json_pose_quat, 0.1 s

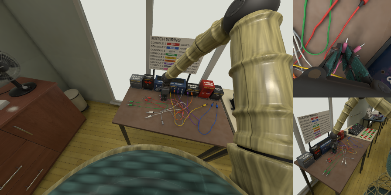R 743 -118 21, 0 -1 -100, 100 3 0, 14. Base. Camera 128 4 698, 67 4 -74, 6 -100 0
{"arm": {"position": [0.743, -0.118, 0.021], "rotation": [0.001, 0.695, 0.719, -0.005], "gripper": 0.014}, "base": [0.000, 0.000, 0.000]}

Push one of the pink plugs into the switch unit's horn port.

{"arm": {"position": [0.743, -0.117, 0.015], "rotation": [-0.001, 0.695, 0.719, -0.005], "gripper": 0.002}}
